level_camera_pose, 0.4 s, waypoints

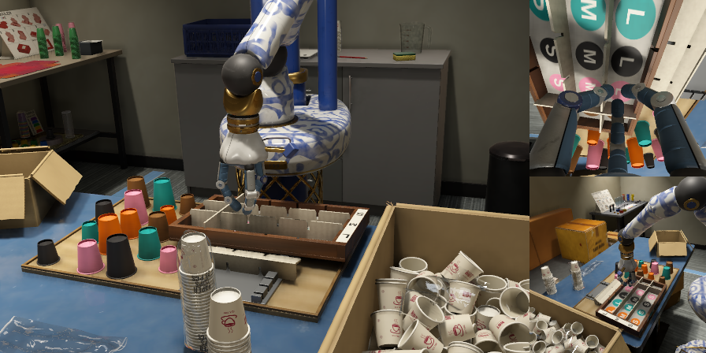R -58 450 1080, -4 100 0, -68 -3 -73, 12, tips 0 -14 147, 12 7 147, -12 7 147. Base. Camera 546, -1 34 94, 100 4 0
R486612520496600500432497427012t500500500i500500500m500500500 B500500500

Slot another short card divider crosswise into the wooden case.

R504616485505599513461514409013
